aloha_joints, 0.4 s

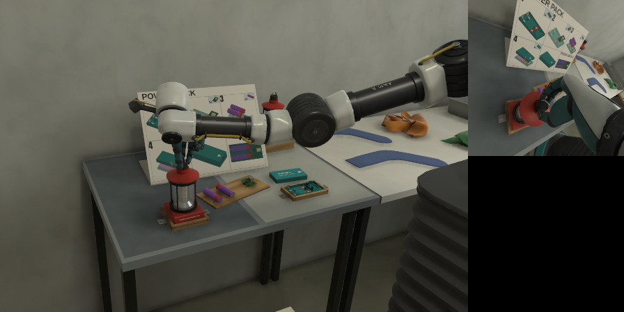R joints 61 26 32 -23 -106 106, 484 -585 176, 0 0 -100, -70 -72 0, 20, tips 15 26 124, 24 62 126, 6 61 125, -10 42 56, -22 42 51. Torso joints 381. Base. Camera 896 352 658, -47 -78 -41, -86 50 4
[1.057, 0.458, 0.550, -0.398, -1.844, 1.846, 0.21, 0.015, 0.026, 0.124, 0.024, 0.062, 0.126, 0.006, 0.061, 0.125, -0.010, 0.042, 0.056, -0.022, 0.042, 0.051, 0.381, 0.000, 0.000, 0.000]

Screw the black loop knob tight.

[0.952, 0.466, 0.736, -0.379, -1.853, 1.708, 0.22, 0.015, 0.024, 0.124, 0.024, 0.064, 0.126, 0.006, 0.063, 0.125, -0.010, 0.043, 0.056, -0.021, 0.042, 0.051, 0.381, 0.000, 0.000, 0.000]
